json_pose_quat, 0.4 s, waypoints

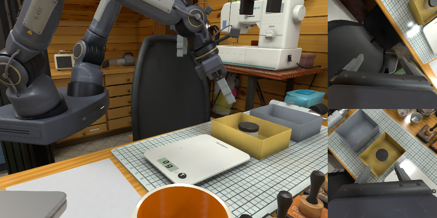R 667 -135 145, 50 5 -87, 10 -100 -1, 71. L 506 93 245, 0 0 -100, 0 -100 0, 110. Camera 621 -782 305, -20 93 -31, 98 21 0
{"right": {"position": [0.667, -0.135, 0.145], "rotation": [0.016, -0.965, -0.046, -0.258], "gripper": 0.071}, "left": {"position": [0.506, 0.093, 0.245], "rotation": [0.000, -1.000, 0.000, 0.001], "gripper": 0.110}}

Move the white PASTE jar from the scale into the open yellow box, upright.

{"done": true}
